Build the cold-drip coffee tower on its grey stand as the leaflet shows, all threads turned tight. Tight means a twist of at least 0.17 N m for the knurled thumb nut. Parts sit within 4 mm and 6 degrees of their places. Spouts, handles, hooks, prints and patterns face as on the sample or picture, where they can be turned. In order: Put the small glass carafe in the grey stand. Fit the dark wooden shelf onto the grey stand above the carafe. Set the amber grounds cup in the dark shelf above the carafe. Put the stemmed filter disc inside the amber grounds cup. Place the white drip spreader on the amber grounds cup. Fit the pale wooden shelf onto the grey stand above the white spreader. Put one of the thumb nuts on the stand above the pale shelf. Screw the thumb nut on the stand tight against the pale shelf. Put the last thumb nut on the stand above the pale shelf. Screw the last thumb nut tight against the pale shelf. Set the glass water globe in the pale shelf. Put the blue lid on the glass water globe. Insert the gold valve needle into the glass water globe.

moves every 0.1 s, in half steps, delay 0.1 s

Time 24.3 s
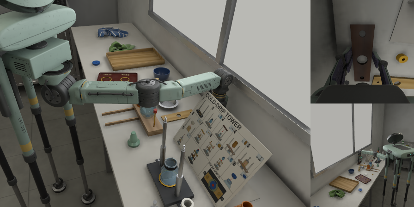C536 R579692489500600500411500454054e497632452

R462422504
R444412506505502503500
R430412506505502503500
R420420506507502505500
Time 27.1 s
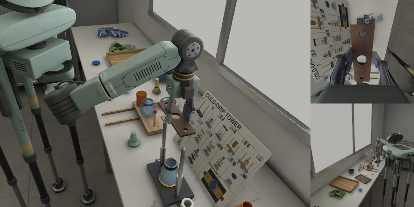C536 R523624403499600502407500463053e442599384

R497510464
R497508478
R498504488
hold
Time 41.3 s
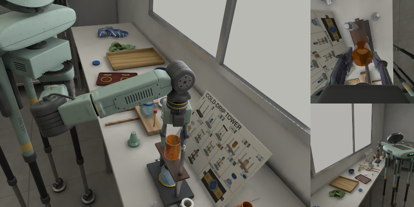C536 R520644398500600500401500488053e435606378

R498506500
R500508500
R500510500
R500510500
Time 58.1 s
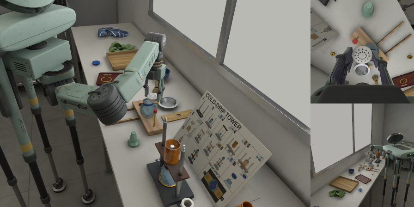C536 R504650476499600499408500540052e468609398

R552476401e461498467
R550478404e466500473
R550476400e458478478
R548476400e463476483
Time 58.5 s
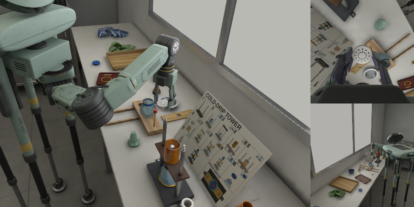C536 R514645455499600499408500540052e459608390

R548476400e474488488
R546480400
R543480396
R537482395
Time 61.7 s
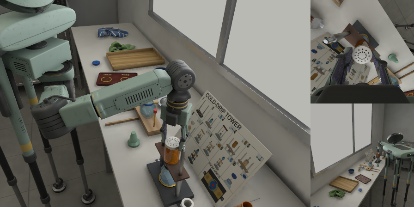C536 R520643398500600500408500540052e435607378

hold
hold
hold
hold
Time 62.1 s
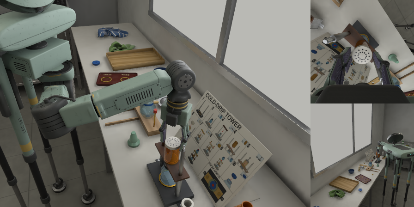C536 R520643397500600500408500540064e435607378

R500496500
R500484502
R497468505500500500504
R487452518
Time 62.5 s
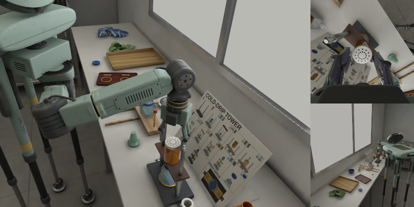C536 R520642398500600500408500540066e435606378

R477442536500502500500
R471452563500506500500
R474476583500510500500
R490504597500512502500
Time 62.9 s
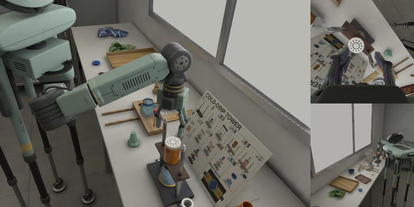C536 R515631407500600500409501542070e434599381

R509524600500514502500
R519538600500516500500
R520544596500520500500
R518548596502520500500
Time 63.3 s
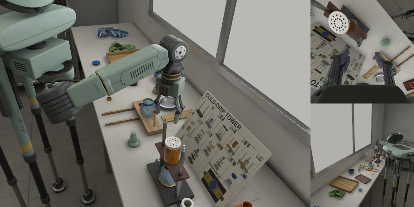C536 R516635425500600499414500550070e440598384

R520552592502520500500
R520554592502520500500e558520524
R520554590502522500500e566536524
R520556592502522500500e565530531
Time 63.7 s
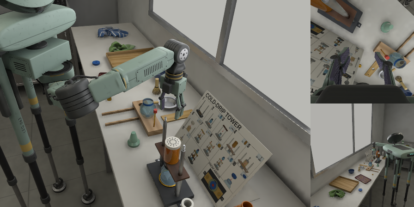C536 R521647447499600500423500564070e455601391

R519556588500522498500e558516538
R520558590500522498500e557510544
R523558588502522498500
R525560587502522500500
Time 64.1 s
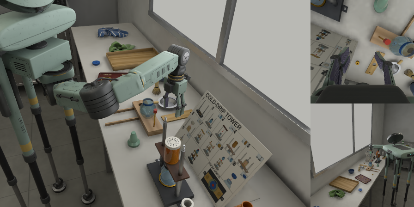C536 R524658464500600499433500574069e464603397

R527562585500522500500
R529562583500522498500
R529562583502522498500
R528558579502522498500
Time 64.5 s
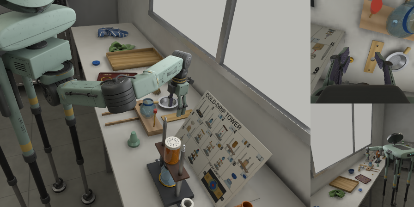C536 R530671482499600499446500584070e477607409

R527554571502520500500
R523544557500516498500
R517534544500512498500
R512522528502508498500
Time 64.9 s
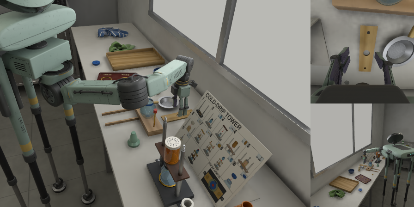C536 R535682497499600499458500591070e486612422

R508512515502504500500
R503504506
R500502502
hold
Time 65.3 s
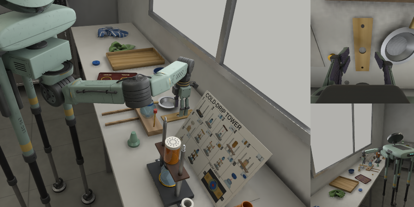C536 R537685501500600500462500593070e488614425

hold
R500512500
R500524500
R498532500
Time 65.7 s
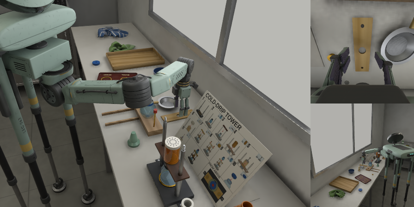C536 R537686501500600500462500592070e488615425

R500530500
R500522500
R500516500500500500476
R500510500
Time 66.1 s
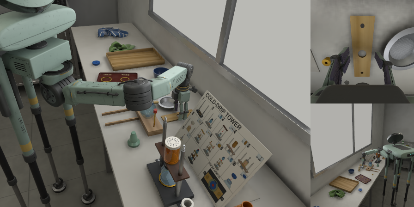C536 R537692501500600500462500592070e489618425

R500506500
hold
hold
R500484498
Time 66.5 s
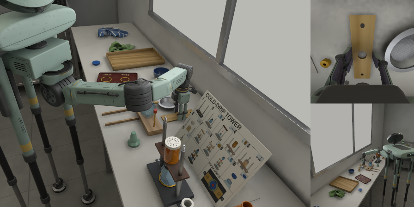C536 R537693501500600500462500592054e489618425

R499464494500498500500
R499434482500492500500
R497414466500484500500
R495406450500474500500
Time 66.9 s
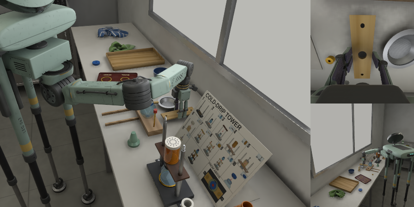C536 R537687499500600500460500591053e487615424

R493412436500468500500
R489418427500464500500
R490420419500462500500
R489424415498460500500
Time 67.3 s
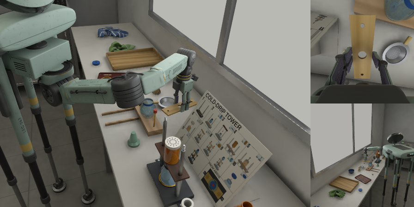C536 R535668487501600501441500581053e480607414

R489428413498460502500
R489432411498458502500
R492436408500458502500
R494438404498458500500
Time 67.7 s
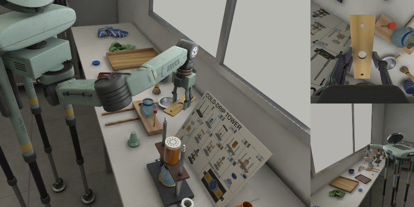C536 R533652469500600500420500560053e470603404

R496440404498458500500
R495442402498458500500
R495446402498460502500
R493450400498460500500
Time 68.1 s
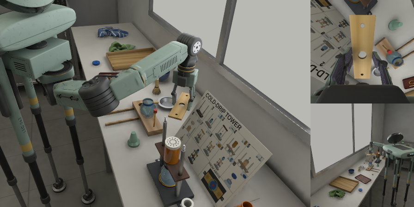C536 R532640448500600500406500533053e461601396

R489452401500460500500
R485454397500458500500
R481458398498460500500
R476466396498458500500e456492476
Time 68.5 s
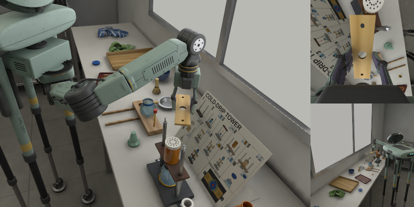C536 R529629427500600501400500505053e454601390

R471478401500460500500e452484479
R471492411500464502500e452494479
R473502427498470500500
R480508448498476500500
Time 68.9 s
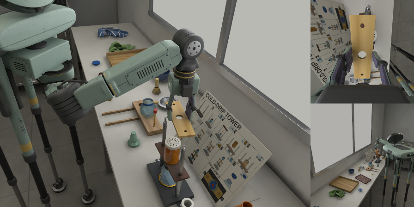C536 R523624405500600501403500474053e442600384

R485508468500484500500e478500489
R491506481500490500500e481488497
R494504489e484484500
R497502494500498500500e492490501
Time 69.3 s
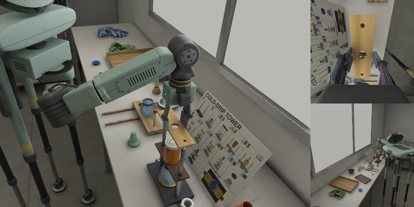C536 R520626398500600500407500464053e438599382

hold
hold
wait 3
R500502500
R500504500
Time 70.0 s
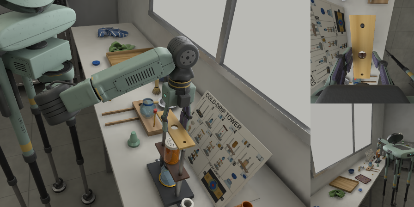C536 R520626398500600500407500463053e438599382

R500508500
R500510500
R500512500
R500512500
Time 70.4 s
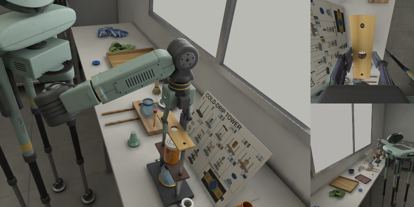C536 R520628398500600500407500463053e437599382

R500512500
R500510500
R500506500
hold
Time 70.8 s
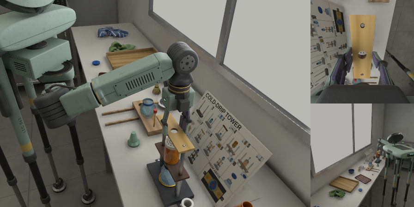C536 R520630398500600500407500463053e437601381

hold
R500500500
R500504500
R500506500
R500508498
R500508500
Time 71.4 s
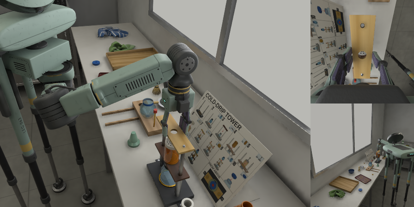C536 R520631398500600500407500463053e437601381

R500510500
R500508500498500502500
hold
hold
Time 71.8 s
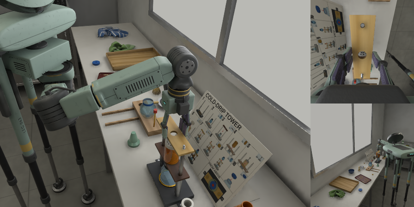C536 R520633398500600500407500463053e437602381

R500502500502500500511
hold
hold
R500500500
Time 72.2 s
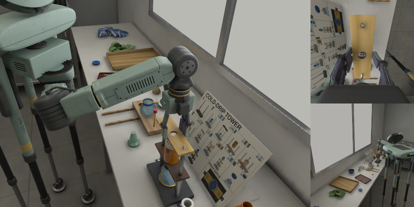C536 R520633398499600500407499463060e437602381

hold
hold
R500496500
R500482502
